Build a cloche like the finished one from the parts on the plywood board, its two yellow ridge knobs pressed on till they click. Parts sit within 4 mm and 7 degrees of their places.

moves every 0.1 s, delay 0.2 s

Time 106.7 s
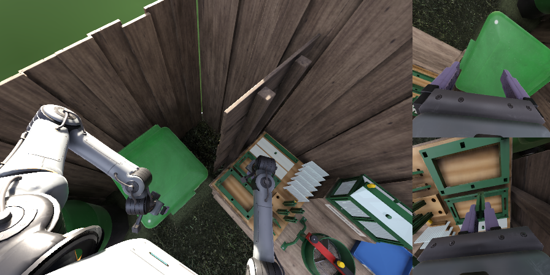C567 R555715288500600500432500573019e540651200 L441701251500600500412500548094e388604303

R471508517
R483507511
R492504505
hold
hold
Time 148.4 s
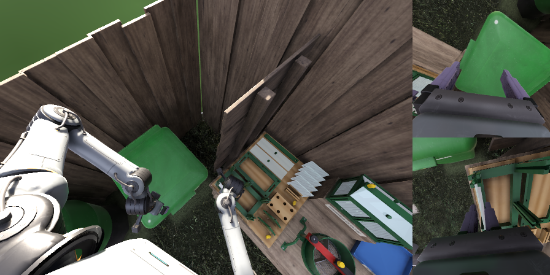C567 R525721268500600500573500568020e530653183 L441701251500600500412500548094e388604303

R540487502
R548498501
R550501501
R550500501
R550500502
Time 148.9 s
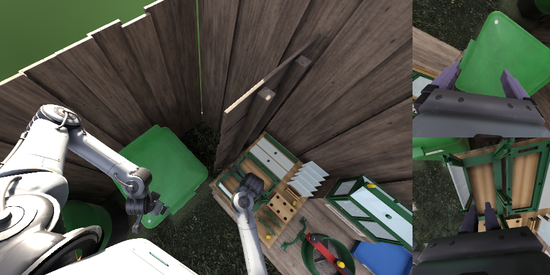C567 R541713268500600500573500568020e539653182 L441701251500600500412500548094e388604303

R550500502
R550500502
R550500502
R550500502
R551501502
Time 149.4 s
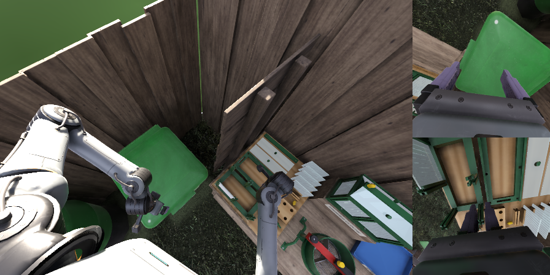C567 R572713269500600500573500568020e540653187 L441701251500600500412500548094e388604303

R550502502500501500500
R549504502
R550506502
R550506501
R550506501
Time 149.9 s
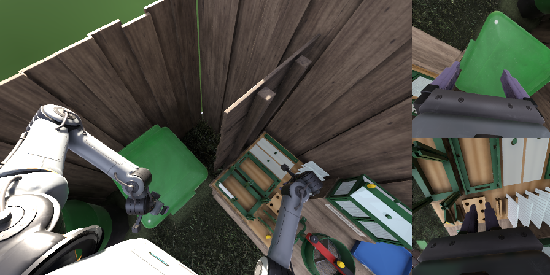C567 R600714270499600500574501568020e547651198 L441701251500600500412500548094e388604303

R549508502
R547511502
R538512501
R525513500
R513511500
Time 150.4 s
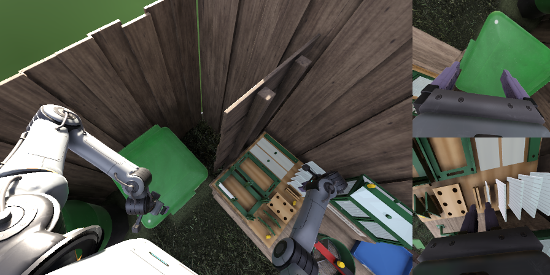C567 R624719271499600500574501568020e561643212 L441701251500600500412500548094e388604303

R505505500
hold
hold
hold
R499510500
R500520500
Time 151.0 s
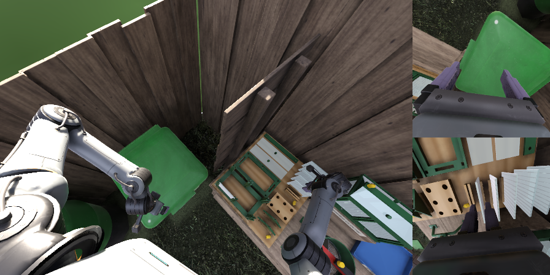C567 R631723271500600500574500568020e567639216 L441701251500600500412500548094e388604303

R500521500
R500516500
R499509500
hold
hold
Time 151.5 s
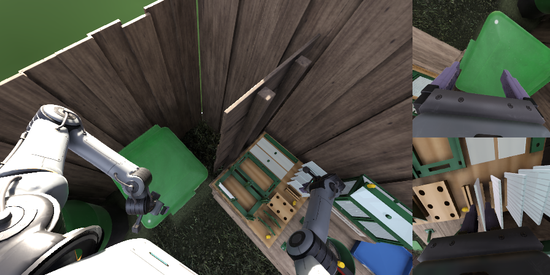C567 R631731271500600500574500568020e571635219 L441701251500600500412500548094e388604303

R500500500500500500480
hold
hold
hold
hold
hold
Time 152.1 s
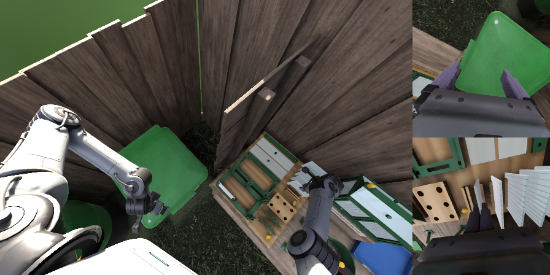C567 R631732271500600500574500568004e571635219 L441701251500600500412500548094e388604303

R500499500
R500490500e494508492
R500478499e489513487
R497465498
R492457496500500500500
R480459490
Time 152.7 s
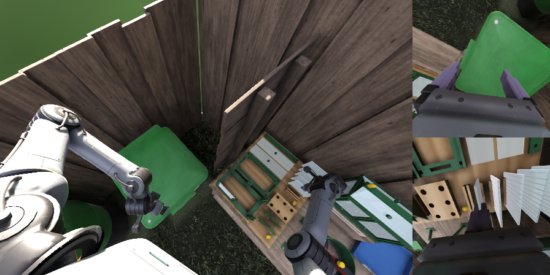C567 R631727271500600500574500568003e568638216 L441700251500600500412500548094e388604303

R469466483
R462470480
R461470480
R462470480
R461472480
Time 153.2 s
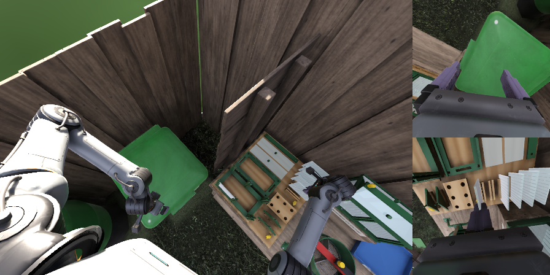C567 R619706264501600500574499568003e557648200 L441700251500600500412500548094e388604303

R458478482
R454484485
R451491488
R450498490
R449501492
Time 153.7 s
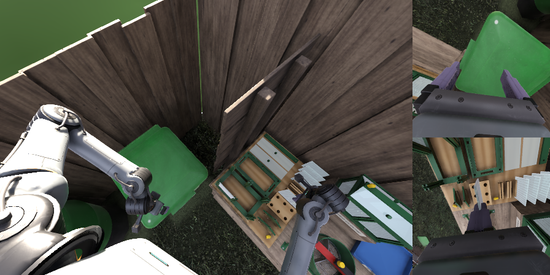C567 R596692255500600500574499568003e550652180 L441700251500600500412500548094e388604303

R449502492e492498475
R449502492e495497477
R449502493500499500500e500496480
R451503493
R453504492
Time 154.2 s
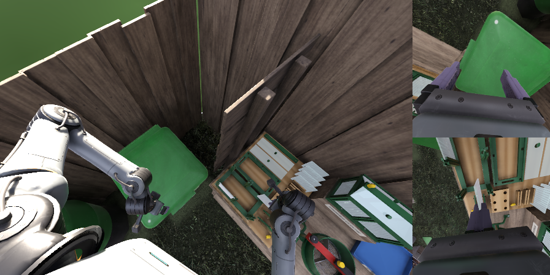C567 R568692250500600500573500568003e547652165 L441701251500600500412500548094e388604303

R463505493
R477506494
R489504497
R497501499
hold
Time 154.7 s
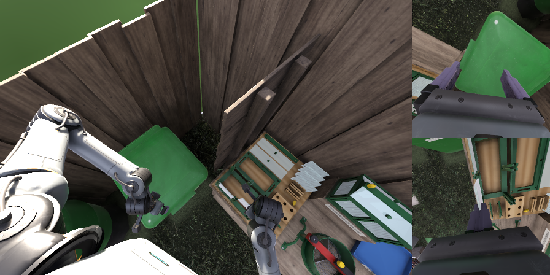C567 R546695246501600500573500568003e550650158 L441701251500600500412500548094e388604303

hold
R500504500
R500508500
R500510500
R500512500
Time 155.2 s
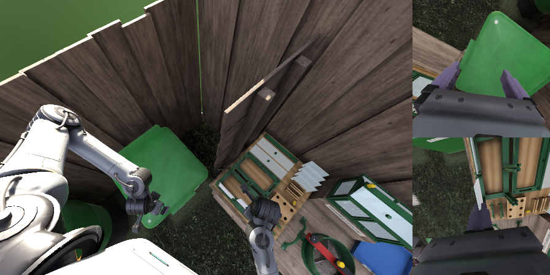C567 R545696246500600500573500568003e549650158 L441701251500600500412500548094e388604303

R500513500
R500514500
R500520500
R500527500
R500532500
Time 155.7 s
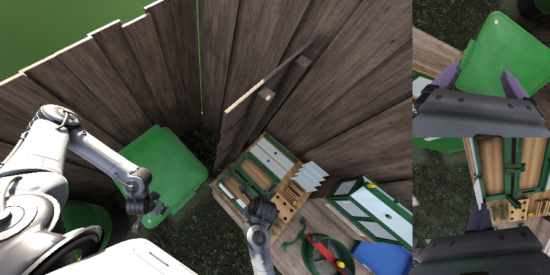C567 R545702246500600500573500568003e545650158 L441701251500600500412500548094e388604303

R500534500
R500532500
R500528500
R500521500
R500514500
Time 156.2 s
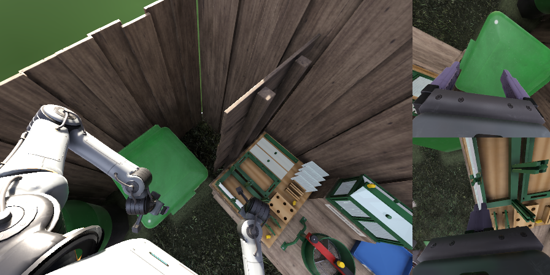C567 R545719246500600500573500568003e534651159 L441701251500600500412500548094e388604303

R500507500
hold
hold
hold
R500502499500501500517
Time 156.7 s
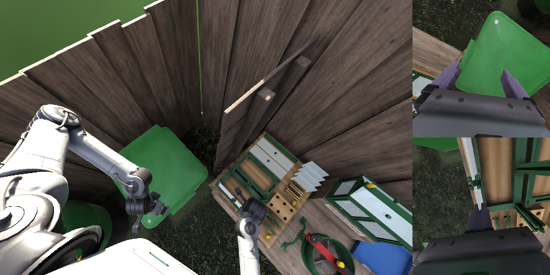C567 R545726246500600500573500569003e529651161 L441701251500600500412500548094e388604303

hold
hold
hold
R499497500
R500489500
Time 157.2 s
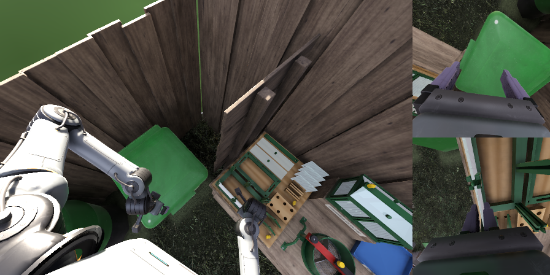C567 R545726246501600500573500568020e530651161 L441701251500600500412500548094e388604303

R502480500
R509471501
R518468501
R533480500
R545494499
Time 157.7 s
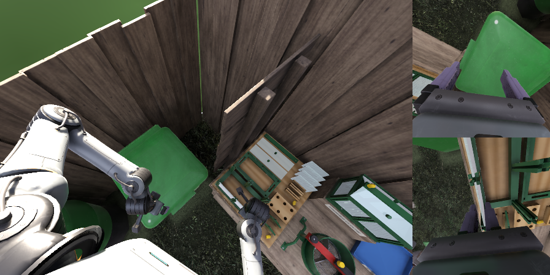C567 R547718246501600500573499568020e534651159 L441701251500600500412500548094e388604303

R549500499
R550500500
R550500500
R550500500
R550502499
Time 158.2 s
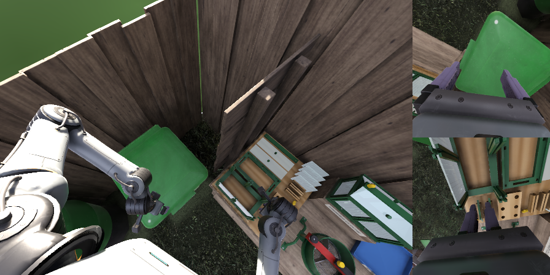C567 R570713246500600500573500568020e533652165 L441701251500600500412500548094e388604303

R550505499
R547511499
R542516500
R530517500
R518514500
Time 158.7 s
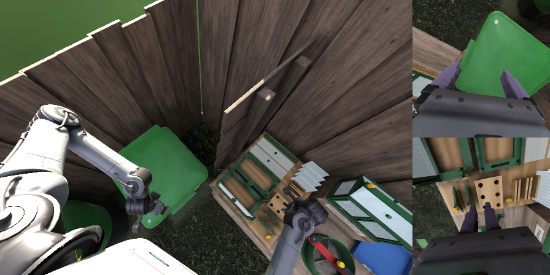C567 R597716245500600500573500568020e537653179 L441701251500600500412500548094e388604303

R508508499
hold
hold
hold
B503499500
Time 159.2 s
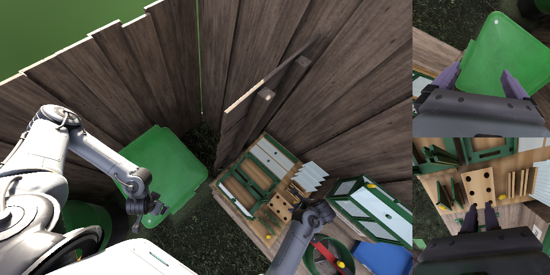C567 R606721245500600500573500568020e541653185 L441701251500600500412500548094e388604303

B513496500
B528492500
B541489499
B550487499
B555486499
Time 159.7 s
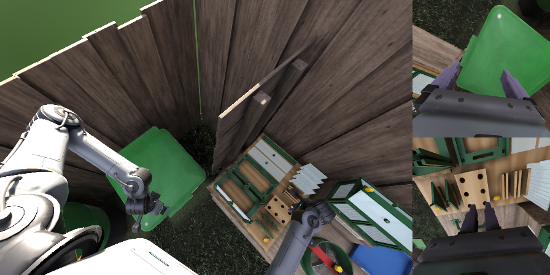C566 R610720248500600500573500568020e542652187 L444699255500600500412500548094e390602306

B556485500
B552486500
B544488500
B533492499
B520495499
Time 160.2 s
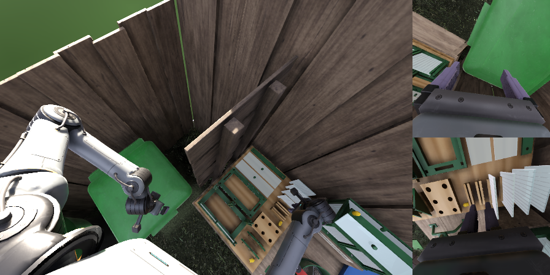C567 R611717244501600500574499567020e542649183 L445696252500600500413500549094e391600303

hold
R499501498
hold
hold
hold
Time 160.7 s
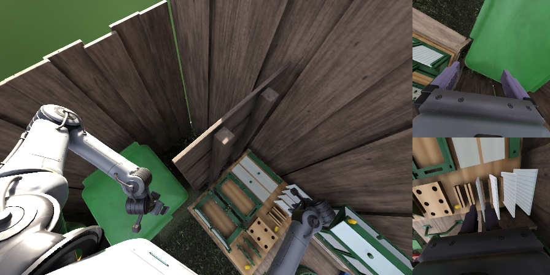C567 R611721245500600500573500568020e546652186 L446700252500600500412500548094e393603304

hold
R500506500
R500513500
R500519500
R500520500
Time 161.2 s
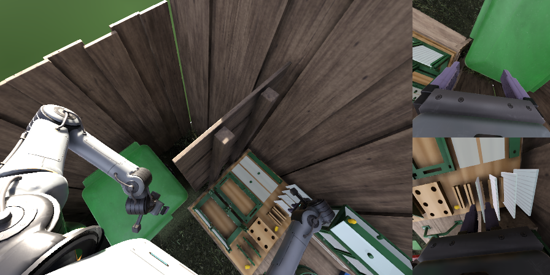C567 R612722245500600500573500568020e546652186 L446700252500600500412500548094e393603304

R500516501
R500511500500500500500
R500506500
hold
R500500500
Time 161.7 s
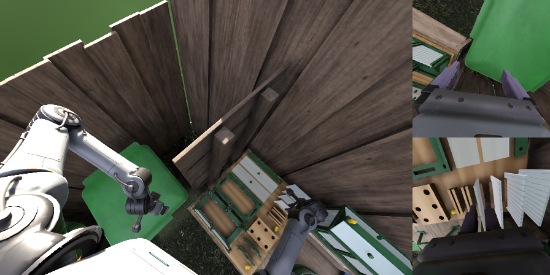C567 R612731246500600500573500568020e546652189 L446700252500600500412500548094e393603304

R500500500500500500480
hold
hold
hold
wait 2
R500498500
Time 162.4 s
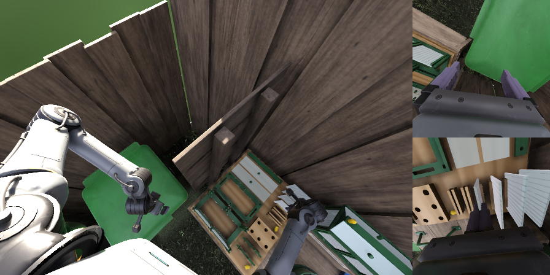C567 R612731246500600500573500568004e546652190 L446700252500600500412500548094e393603304

R500489500
R500478499
R497465497500499500500
R492458495500496500500
R479462488500490501500
